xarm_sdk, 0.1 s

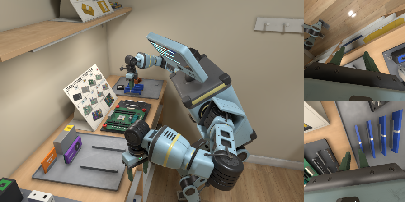R 443 -452 80, 0 0 -100, -36 -93 0, 24. L 459 411 112, 1 0 -100, 89 46 1, 58. Base. Camera 492 1002 786, -12 -86 -50, -99 13 2
right.set_servo_cartesian([443.2, -452.2, 79.6, -179.8, -0.1, -21.0])
right.set_gripper_position(185)
left.set_servo_cartesian([458.7, 411.2, 112.2, 179.7, 0.1, 117.5])
left.set_gripper_position(445)
base.move(0.0, 0.0, 0.0)

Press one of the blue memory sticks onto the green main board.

right.set_servo_cartesian([439.6, -475.3, 64.6, -179.9, 0.0, -17.9])
left.set_servo_cartesian([458.9, 411.2, 112.5, 179.7, 0.0, 117.5])
base.move(-0.1, -0.1, 0.0)
